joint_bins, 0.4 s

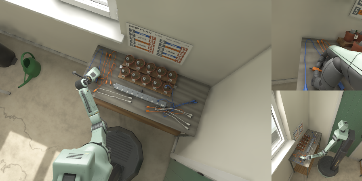R joints -45 18 87 -30 -75 80, 589 393 -4, 17 34 -93, 89 -46 0, 0, tips 23 40 127, 26 67 130, 8 52 86, -14 48 76. Torso joints 566. Base. Camera 231 -148 1519, 22 10 -97, 38 -92 0

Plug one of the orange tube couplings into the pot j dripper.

128 131 144 130 112 119 1 127 126 129 127 130 130 128 129 123 128 129 125 128 128 128 128
